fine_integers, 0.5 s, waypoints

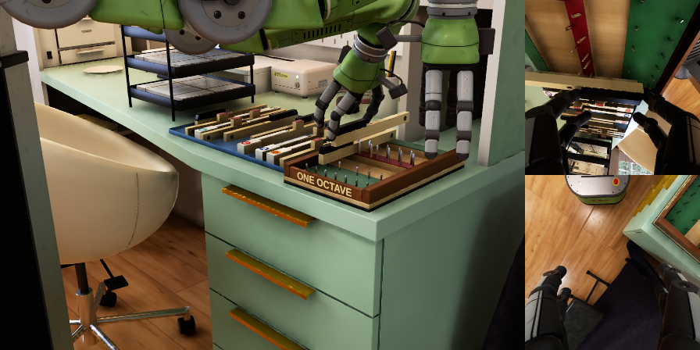R 554 94 176, 0 0 -100, 0 100 0, 126, tips 18 -74 147, 18 74 147, -18 74 147, -18 -74 147. L 404 384 109, -30 35 -89, -59 -80 -12, 84, tips 18 49 146, 18 -51 146, -18 -40 147, -18 40 147. Base. Camera 472 -701 407, -19 92 -35, 98 19 -3
55352,9391,17608,-4,-31391,28,12610,1842,-7382,14668,1842,7364,14674,-1842,7364,14674,-1842,-7364,14674,40409,38359,10898,-27003,8437,5871,8424,1836,4877,14638,1842,-5147,14650,-1842,-4041,14668,-1842,4032,14660,0,0,0

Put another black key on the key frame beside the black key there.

55344,9385,17617,-8,-31400,10,12610,1842,-7381,14668,1842,7362,14674,-1842,7362,14674,-1842,-7362,14674,40367,38388,8813,-27097,8412,5806,6950,1836,4377,14638,1842,-4469,14645,-1842,-4242,14668,-1842,4360,14660,2,18,-3
